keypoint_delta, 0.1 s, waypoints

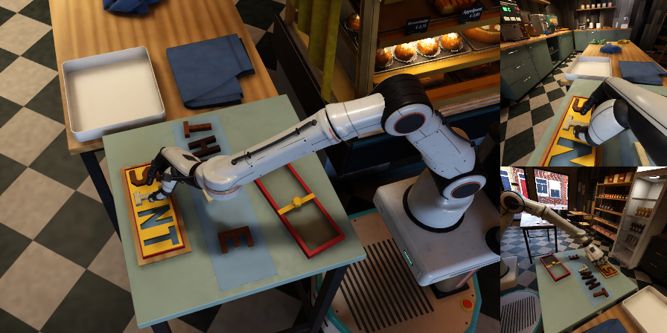R -247 1082 686, -58 80 -13, -25 -3 97, 15, tips 21 40 177, 22 91 178, 9 60 104, -14 57 93, -31 56 85. Base. Camera 1995, 1 82 57, 100 -2 0

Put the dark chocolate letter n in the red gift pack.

R572471544508502478497501520t500487500i499515500m500501501r500500500l500500500 B501500500
